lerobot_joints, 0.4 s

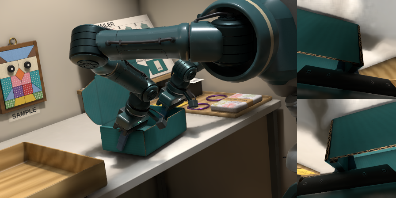R joints 81 27 -104 96 47 -61 75, 548 -70 822, 52 9 -85, -16 99 0, 9. L joints 96 35 -125 110 47 -60 104, 502 166 820, 51 8 -85, -16 99 -1, 9. Torso joints 364. Base. Camera -516 1074 1273, 68 -70 -23, -73 -67 -12
{"right_j1.pos": 80.6, "right_j2.pos": 27.0, "right_j3.pos": -103.7, "right_j4.pos": 95.7, "right_j5.pos": 47.5, "right_j6.pos": -61.0, "right_j7.pos": 74.9, "right_grip.pos": 8, "left_j1.pos": 96.2, "left_j2.pos": 34.6, "left_j3.pos": -125.4, "left_j4.pos": 110.0, "left_j5.pos": 47.2, "left_j6.pos": -60.4, "left_j7.pos": 103.7, "left_grip.pos": 8, "t1.pos": 364.3, "forward.pos": 0.0, "left.pos": 0.0, "turn_left.pos": 0.0}

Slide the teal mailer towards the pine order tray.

{"right_j1.pos": 80.6, "right_j2.pos": 27.2, "right_j3.pos": -103.7, "right_j4.pos": 95.4, "right_j5.pos": 48.0, "right_j6.pos": -60.5, "right_j7.pos": 74.2, "right_grip.pos": 0, "left_j1.pos": 96.0, "left_j2.pos": 34.9, "left_j3.pos": -125.5, "left_j4.pos": 110.1, "left_j5.pos": 46.4, "left_j6.pos": -59.8, "left_j7.pos": 103.8, "left_grip.pos": 0, "t1.pos": 364.4, "forward.pos": 56.1, "left.pos": 10.9, "turn_left.pos": -8.8}
